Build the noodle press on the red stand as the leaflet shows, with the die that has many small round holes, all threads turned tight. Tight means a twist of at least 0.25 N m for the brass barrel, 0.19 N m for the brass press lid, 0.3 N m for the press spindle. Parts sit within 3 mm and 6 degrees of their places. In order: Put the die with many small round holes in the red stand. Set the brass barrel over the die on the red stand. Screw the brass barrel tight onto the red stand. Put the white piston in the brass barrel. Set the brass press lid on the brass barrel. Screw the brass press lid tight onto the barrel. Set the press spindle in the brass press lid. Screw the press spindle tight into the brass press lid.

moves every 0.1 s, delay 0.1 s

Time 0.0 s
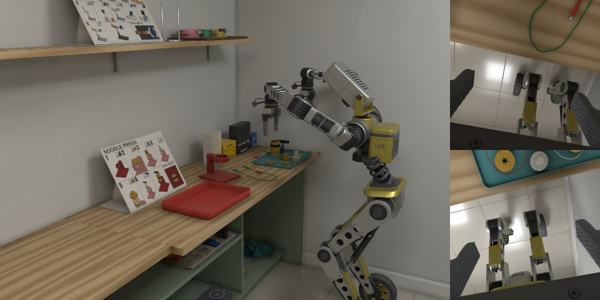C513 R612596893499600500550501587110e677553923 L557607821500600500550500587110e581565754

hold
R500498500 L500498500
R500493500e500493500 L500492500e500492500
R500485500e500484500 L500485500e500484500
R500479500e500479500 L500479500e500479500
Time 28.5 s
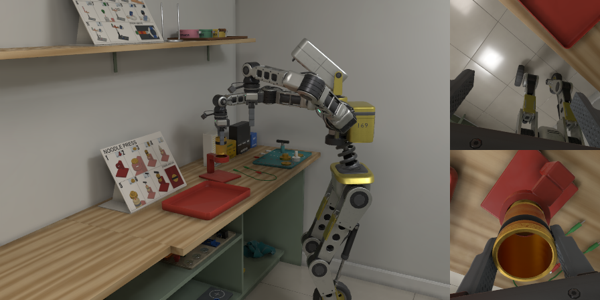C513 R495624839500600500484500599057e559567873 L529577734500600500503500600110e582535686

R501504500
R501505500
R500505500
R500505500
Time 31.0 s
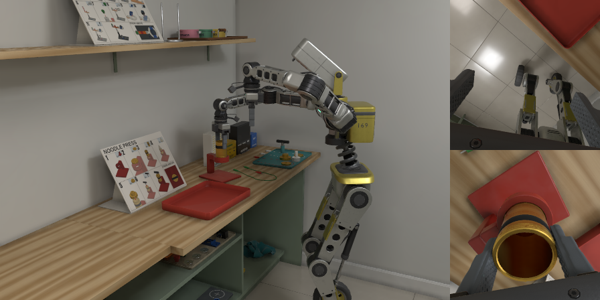C513 R495629839499600500540500408057e559567873 L529577734500600500503500600110e582535686

R500500500501559500500e499495497
R500500500500559500500
R500500500500559500500
R500500500500559500500
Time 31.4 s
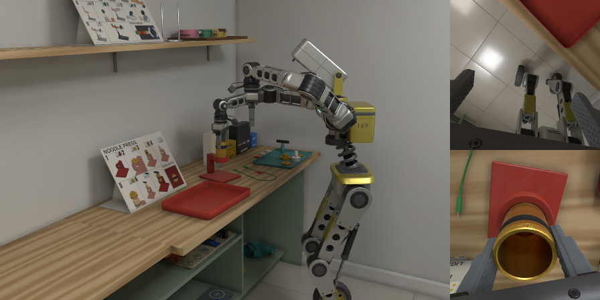C513 R495629839500600500455500411057e559566872 L529577734500600500503500600110e582535686

R500500500500559500500
R500500500500559500500
R500499500500559500500
R500499500500559500500e499494497
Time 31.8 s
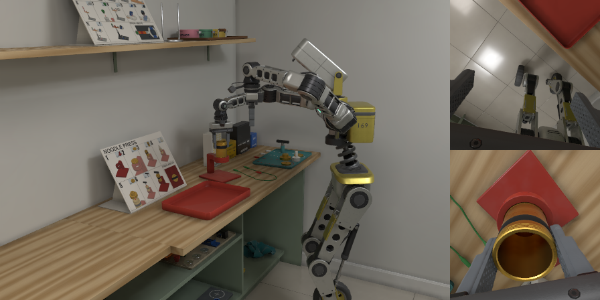C513 R495629839500600500403500477057e559565872 L529577734500600500503500600110e582535686

R500499500500559500500
R500499500500557500500
R500499500500544500500
R500501500500528500510
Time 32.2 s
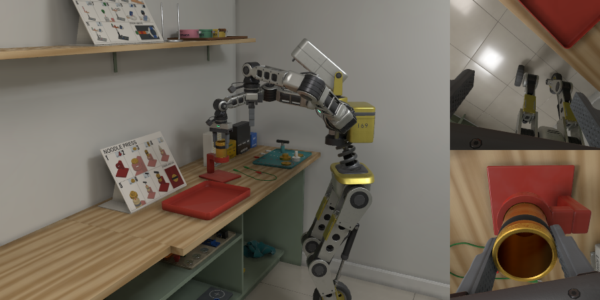C513 R495629839500600500418500557057e559563871 L529577734500600500503500600110e582535686

R500501500500513500509
hold
hold
R500500501500498500500
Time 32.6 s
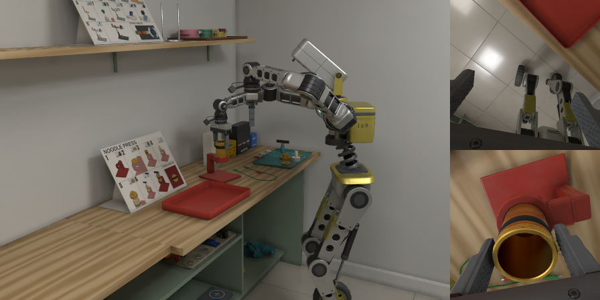C513 R495629839500600500429500570066e559563871 L529577734500600500503500600110e582535686

R500500500500487500500
R500500500500474500500
R500500500500459499500
R500500500500448499500
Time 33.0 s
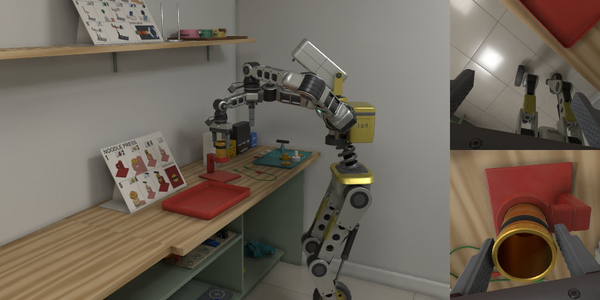C513 R495629839500600500413500549066e559563871 L529577734500600500503500600110e582535686

R500500499500444500500
R500500500500443500500
R500500500500443500500
R499500500500443500500e500501500
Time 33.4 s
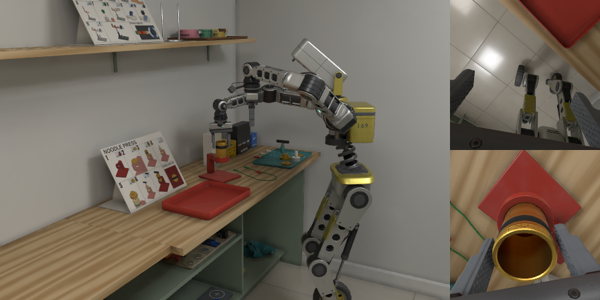C513 R495629839500600500405500469066e559565871 L529577734500600500503500600110e582535686

R500500500500442500500
R500500500500442500500
R500501500500443500500
R500500500500443500500
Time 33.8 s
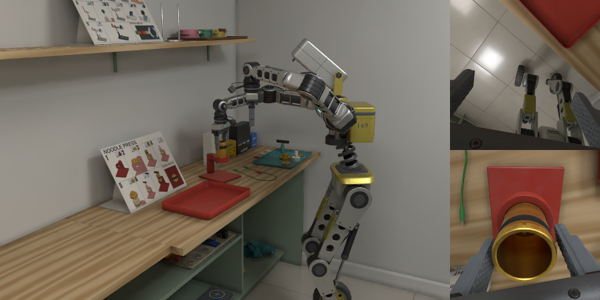C513 R495630839500600500461500408066e559566872 L529577734500600500503500600110e582535686

R500500500500443499500
R500500500500443499500
R500500500499442500500
R500500500499442500500
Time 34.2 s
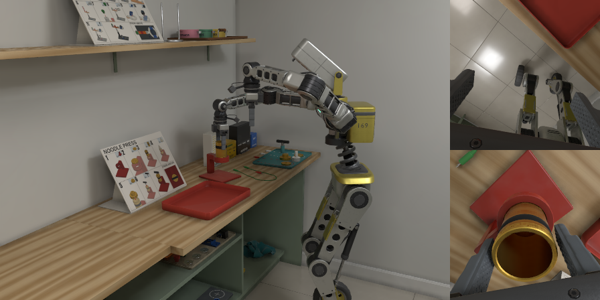C513 R495630839500600501544500410066e559567872 L529577734500600500503500600110e582535686

R500500500500443500500
R500500500500443500500e499498499
R500500500500443499500
R500500500500443500500
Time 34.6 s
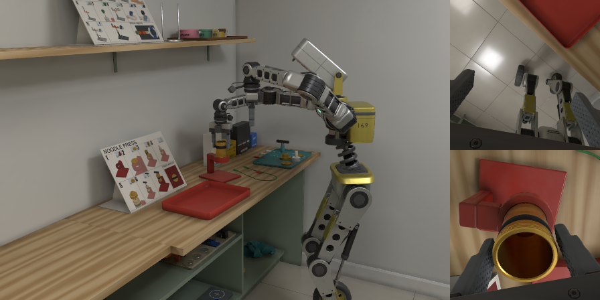C513 R495629839500600500596500474066e559568872 L529577734500600500503500600110e582535686

R500501500500443500500
R500500500500445500500
R500500500500458499500
R500500500500473500500
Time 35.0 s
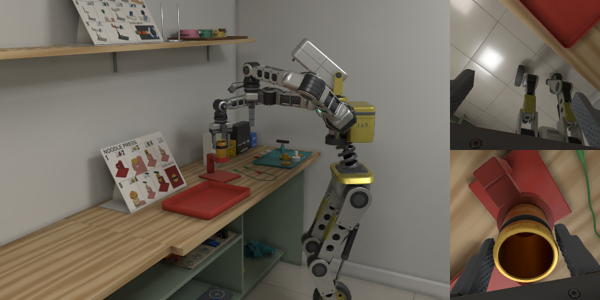C513 R495630839500600500586500552066e559569872 L529577734500600500503500600110e582535686

R500500500500487500500
R500499500500496500500
hold
hold
R500500500500500500480
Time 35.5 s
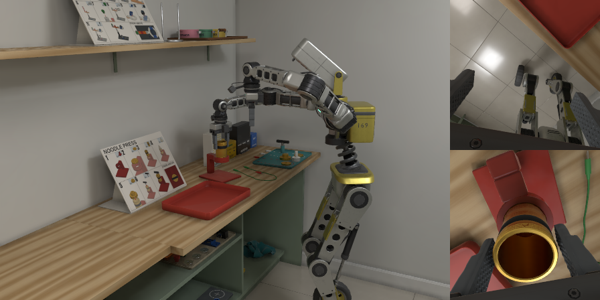C513 R495629839500600500575500566066e559569872 L529577734500600500503500600110e582535686

hold
hold
hold
R499500500500507500500
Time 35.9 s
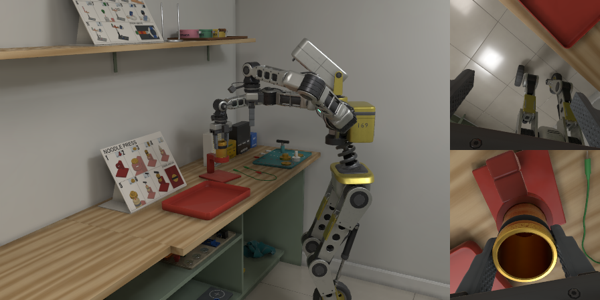C513 R495629839500600500575500566058e559569872 L529577734500600500503500600110e582535686

R499500500500520500500
R499500500500535500500
R499500500500547500500
R499500500500555500500
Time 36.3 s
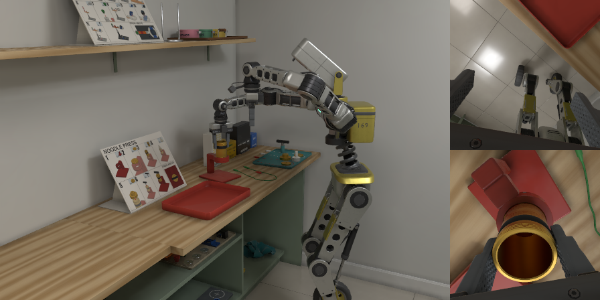C513 R495630839500600500594500534058e559569872 L529577734500600500503500600110e582535686

R499500500500558500500
R499500500500558500500
R499500500501558500500e501493498
R499500500501558500500
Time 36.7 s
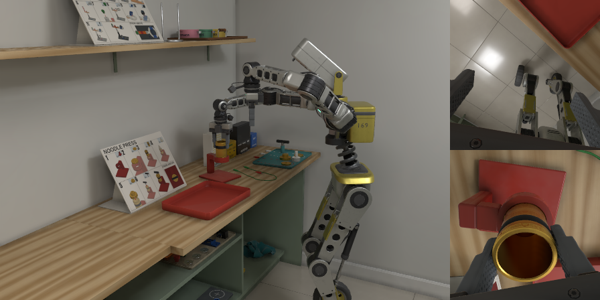C513 R495630839500600500588500453058e559569872 L529577734500600500503500600110e582535686

R499500500501558500500
R499500500500558501500
R499500500501558501500
R499500500501558500500
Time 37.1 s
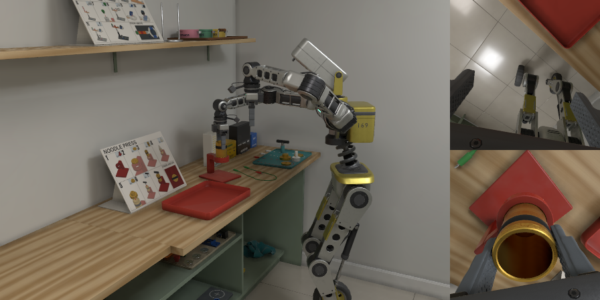C513 R495630839500600500522500403058e559567872 L529577734500600500503500600110e582535686

R499500500501557500500
R499500500501557500500
R499500500501557500500
R499500500501558500500
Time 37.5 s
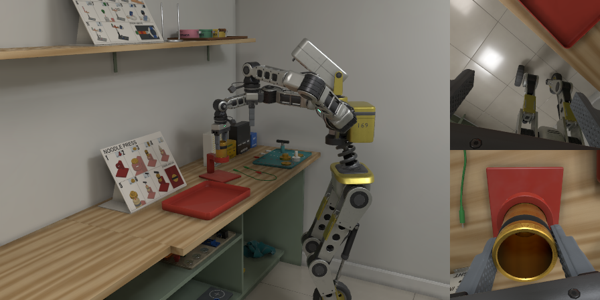C513 R495630839500600499441500419058e559566872 L529577734500600500503500600110e582535686

R499500500501558500500
R499500500501557500500
R499500500501557500500e499493496
R499500500501557500500
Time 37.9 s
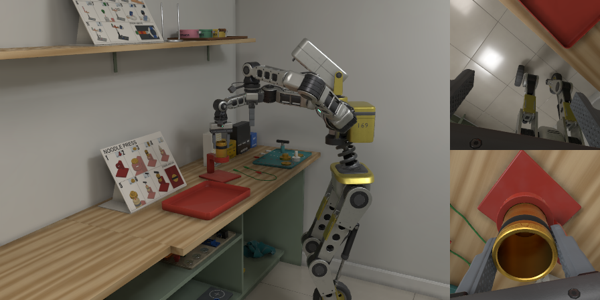C513 R495630839500600499400500491058e559565872 L529577734500600500503500600110e582535686

R499500500501557500500
R499500500501549500500
R499500500501535500500
R499500500501520500510
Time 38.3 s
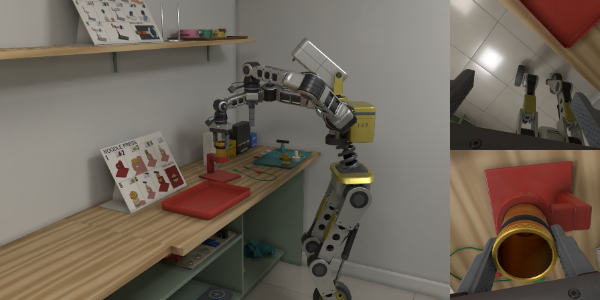C513 R495630839500600500422500562058e559563871 L529577734500600500503500600110e582534686

R499500500500508500508
hold
hold
R501500500501493500500
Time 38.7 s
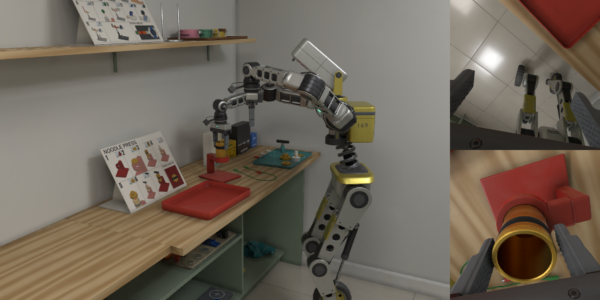C513 R495630839500600499430500571066e559563871 L529577734500600500503500600110e582534686

R501500500501480500500
R500500500500466499500
R500500501500453499500
R500500500500445500500
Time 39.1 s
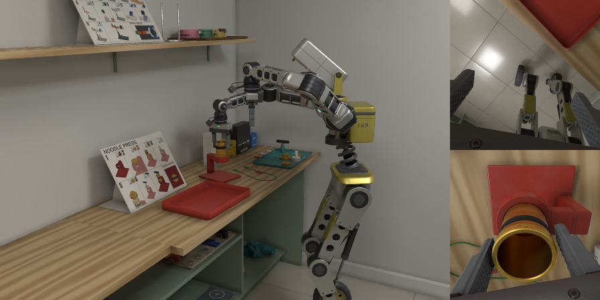C513 R495630839500600500409500541066e559563871 L529577734500600500503500600110e582534686

R500500500500443500500
R500500500499443500500
R500500501500443500500
R500500500500443500500
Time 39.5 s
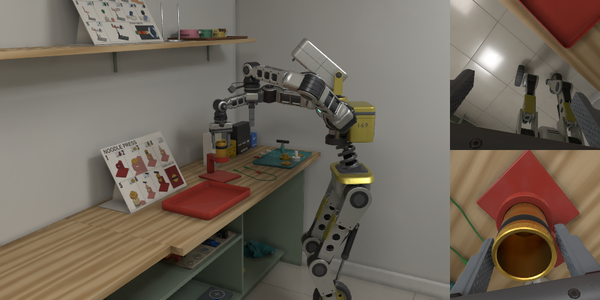C513 R495630839500600500409500459066e559565872 L529577734500600500503500600110e582534686

R500500499500443500500
R500500500500443500500
R500501500500443499500
R500500500500443500500e499499499
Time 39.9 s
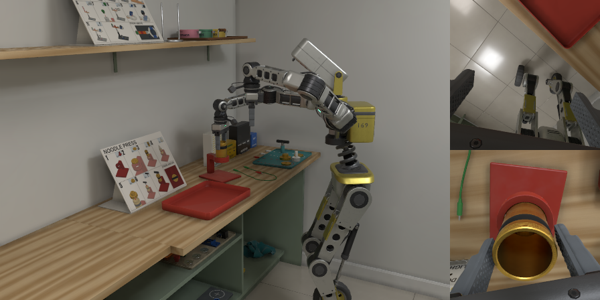C513 R495630839500600500470500405066e559567872 L529577734500600500503500600110e582534686

R500500500500442500500
R500499500500442500500
R500500500499443499500
R500500500499443500500
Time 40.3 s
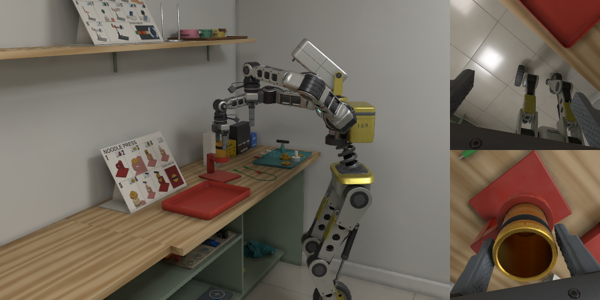C513 R495630839500600500553500415066e559567872 L529577734500600500503500600110e582535686

R500501500500443500500
R500500500500443500500
R500500500500443500500
R500500500500443500500
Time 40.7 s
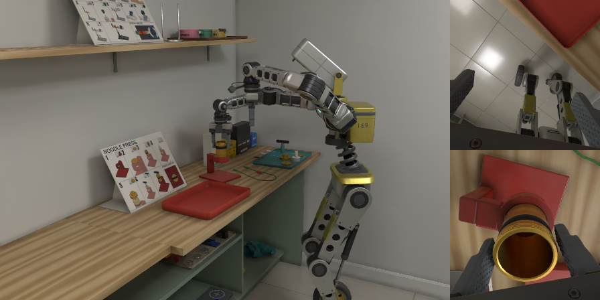C513 R495630839500600500599500483066e559568872 L529577734500600500503500600110e582535686

R500500500500443500500
R500500500500451500500
R500500500500466499500
R500500500500481499500
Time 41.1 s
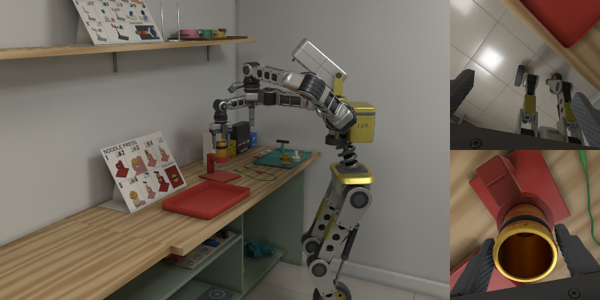C513 R495630839500600500583500556066e559570873 L529577734500600500503500600110e582535686

R500500500500492500500
hold
hold
R500500500500500500480
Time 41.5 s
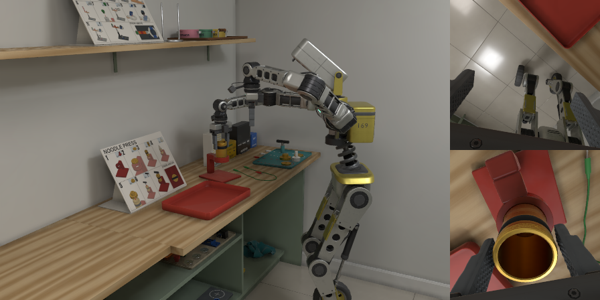C513 R495630839500600500576500565066e559570873 L529577734500600500503500600110e582535686

hold
hold
hold
R500500500500502500500
R500500500500513500500
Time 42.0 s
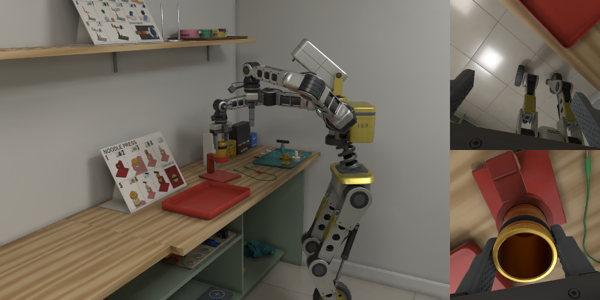C513 R495630839500600500576500565058e559570873 L529577734500600500503500600110e582535686

R500500500500527500500
R500500500500541500500e500495499
R500500500500552500500
R499500500500556500500
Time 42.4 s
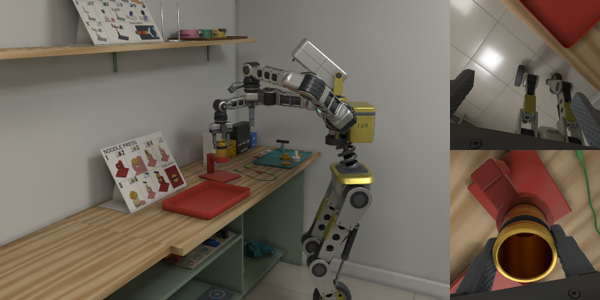C513 R495630839500600500594500533058e559569873 L529577734500600500503500600110e582535686

R499500500500557500500
R499500500500557500500
R499500500500557500500
R499500500500557500500
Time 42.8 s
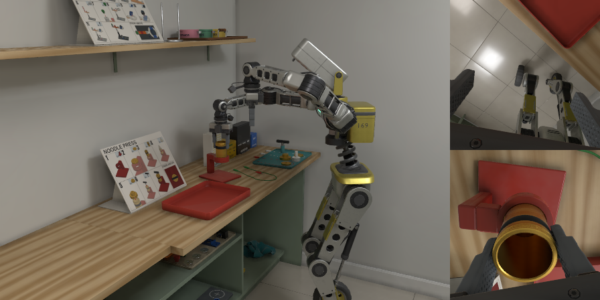C513 R495630839500600500588500452058e559568872 L529577734500600500503500600110e582535686

R499500500501558500500
R499500500501558500500
R499500500501557500500e501493498
R499500500500557500500
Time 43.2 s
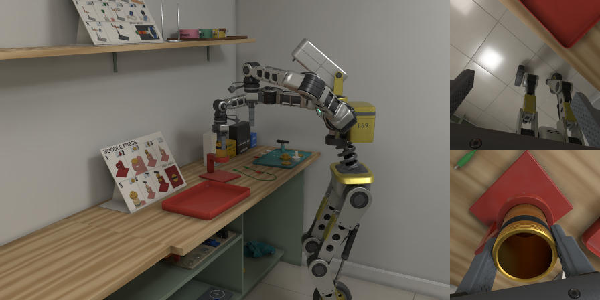C513 R495630839500600500521500402058e559568872 L529577734500600500503500600110e582535686

R499500500501557500500
R499500500501557500500
R499500501501557500500
R499500501501557500500
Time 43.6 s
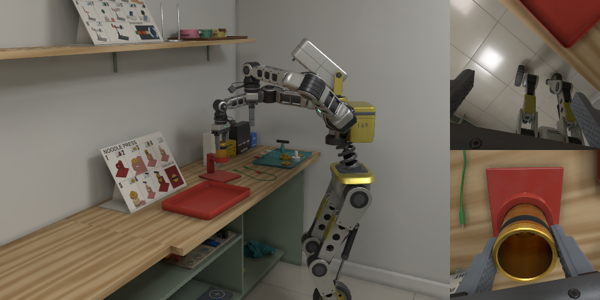C513 R495630839500600499441500419058e559566872 L529577734500600500503500600110e582535686

R499500501501557500500
R499500501501558500500
R499500501501558500500
R499500501501557500500
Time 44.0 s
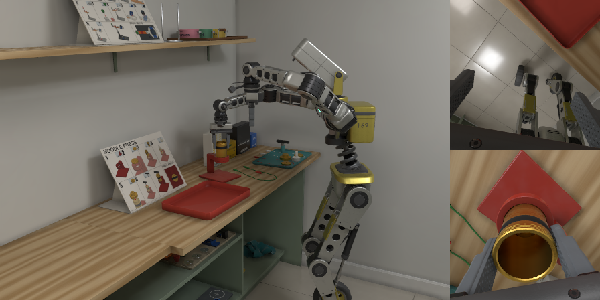C513 R495630839500600499400500491058e559565872 L529577734500600500503500600110e582535686

R499500501501554499500
R499500501501542499500
R500500501501527499510
R500499501500513500508
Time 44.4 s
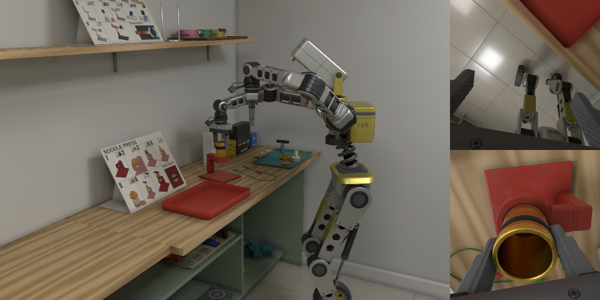C513 R495630839500600500422500562058e559564871 L529577734500600500503500600110e582534686

R500500500500502500500
R500500500500488499500
R500500499500473499500
R500500500500459500500
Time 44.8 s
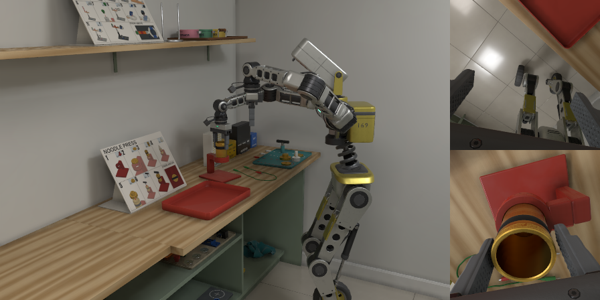C513 R495630839500600500424500565066e559564871 L529577734500600500503500600110e582534686

R501500501500449500500
R501500501500444500500e499500500
R500501500500443500500
R500500499500443500500
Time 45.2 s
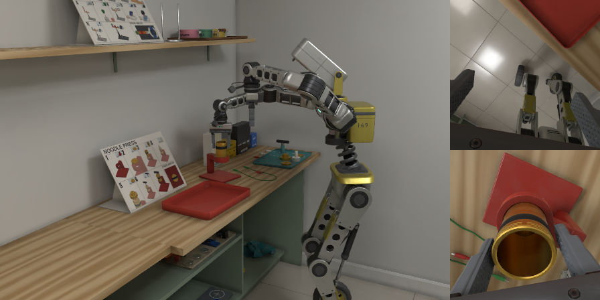C513 R495630839500600500400500501066e559564871 L529577734500600500503500600110e582535686

R500500500500443500500
R500500500500443500500
R500500500500443500500
R500500500500443500500
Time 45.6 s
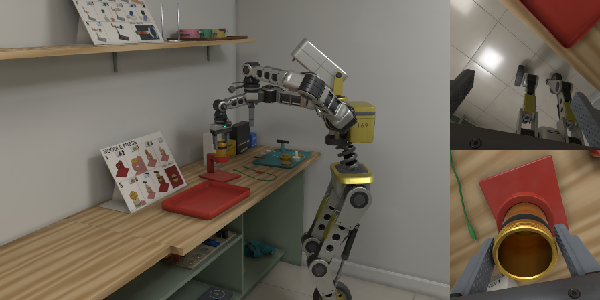C513 R495630839500600500433500426066e559566872 L529577734500600500503500600110e582535686

R500500500500443500500
R500500500500443500500
R500500500499443500500
R500500500500443499500
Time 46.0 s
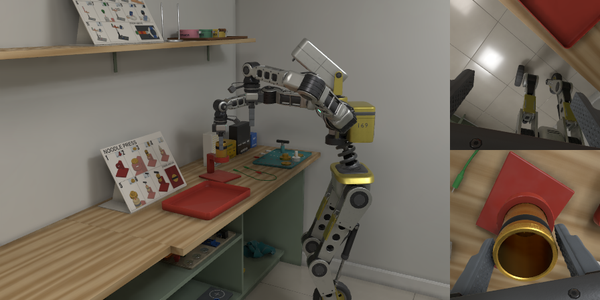C513 R495630839500600500511500401066e559567872 L529577734500600500503500600110e582535686

R500500500500443500500
R500500500500443500500
R500500501500443500500
R500500500499443500500e500498500
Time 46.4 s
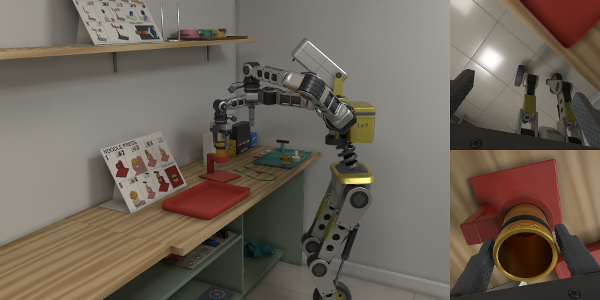C513 R495630839500600500582500443066e559569873 L529577734500600500503500600110e582535686

R500500500499443500500
R500500500500443500500
R500500500500446500500
R500500500500459500500
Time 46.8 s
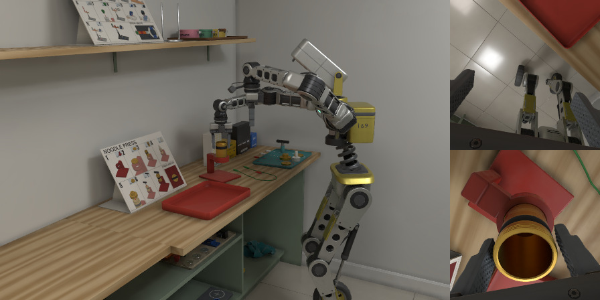C513 R495630839500600500597500524066e559569873 L529577734500600500503500600110e582535686

R500500500500473500500
R500500500500487500500
R500500500500496500500
hold
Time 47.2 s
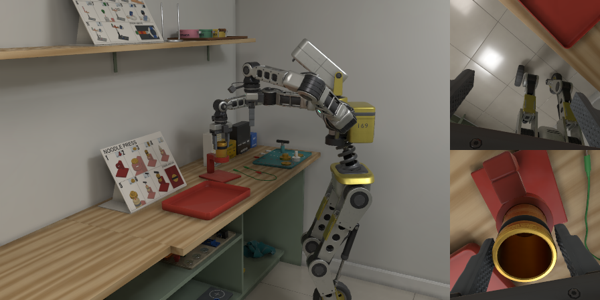C513 R495630839500600500578500563066e559569873 L529577734500600500503500600110e582535686

hold
R500500500500500500480
hold
hold
